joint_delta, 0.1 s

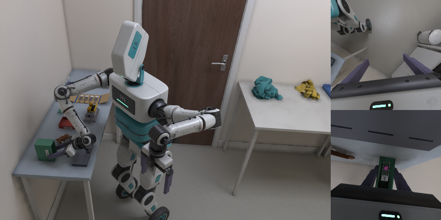R joints 88 11 -125 101 44 -107 146, 514 -194 44, 61 -62 -49, 71 70 0, 54. L joints 5 118 8 95 120 -99 8, 351 488 313, 0 0 -100, -1 100 0, 128. Torso joints 380. Base. Camera 903 1020 1262, -59 -54 -60, -72 69 7

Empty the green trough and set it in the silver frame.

R517528479483486546477492 L501498498502498501501500 T501 B500500500
